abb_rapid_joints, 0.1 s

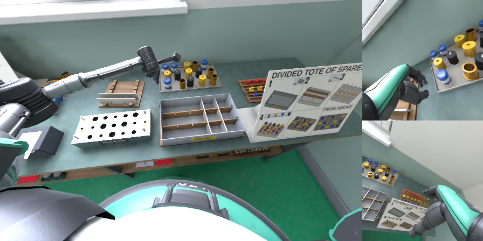R joints 10 124 32 102 117 -79 28, 418 -310 526, 0 0 -100, 100 0 0, 96, tips 15 -12 123, 21 106 124, 4 106 125, -13 107 122, -28 104 102. L joints 68 46 -74 99 28 -80 82, 587 211 108, 11 3 -99, -89 -44 -11, 13, tips 15 -33 124, 23 -61 125, 6 -61 125, -10 -40 66, -21 -39 60. Torso joints 281. Base. Head 8 53. Camera 109 10 521, 52 9 -85, 14 -99 -1
T_ROB_R: MoveAbsJ [9.8,123.9,31.6,102.4,116.6,-79.2,28.0], vmax, fine, tool0;
T_ROB_R: g_MoveTo 96.0;
T_ROB_R: Set_thumb [14.9,-12.0,123.1];
T_ROB_R: Set_index [21.1,105.6,124.2];
T_ROB_R: Set_middle [3.9,106.3,125.3];
T_ROB_R: Set_ring [-12.5,106.7,121.6];
T_ROB_R: Set_little [-28.2,104.4,102.2];
T_ROB_L: MoveAbsJ [67.6,45.6,-73.9,99.2,28.3,-79.8,82.4], vmax, fine, tool0;
T_ROB_L: g_MoveTo 13.3;
T_ROB_L: Set_thumb [15.3,-32.7,124.3];
T_ROB_L: Set_index [23.3,-61.0,125.3];
T_ROB_L: Set_middle [6.2,-61.0,125.4];
T_ROB_L: Set_ring [-9.8,-40.1,65.9];
T_ROB_L: Set_little [-21.3,-39.2,59.5];
Set_torso [281.4];
Set_base [0.0,0.0,0.0];
Set_head [8.2,53.3];

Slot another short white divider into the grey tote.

T_ROB_R: MoveAbsJ [9.9,123.9,31.7,102.3,116.6,-79.3,28.0], vmax, fine, tool0;
T_ROB_L: MoveAbsJ [67.8,53.1,-73.9,100.5,31.6,-77.2,81.6], vmax, fine, tool0;
T_ROB_L: Set_thumb [15.4,-32.4,124.4];
T_ROB_L: Set_index [23.3,-61.2,125.4];
T_ROB_L: Set_middle [6.2,-61.2,125.5];
T_ROB_L: Set_ring [-9.9,-40.0,65.7];
T_ROB_L: Set_little [-20.7,-39.1,59.3];
